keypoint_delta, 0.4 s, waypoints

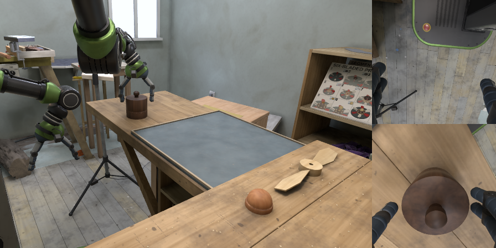R -187 317 1059, -1 100 0, -99 -1 -12, 101, tips 0 -60 145, 12 58 147, -12 59 146. L -449 496 838, 0 100 0, -78 0 -62, 126, tips 0 75 145, 12 -74 147, -12 -74 147. Base. Camera 1196, 2 37 93, 100 -4 0

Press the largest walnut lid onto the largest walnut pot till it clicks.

R500450492496499498504499501t500500501i500500500m500500500 L500500500i500500500m500500500 B500500500
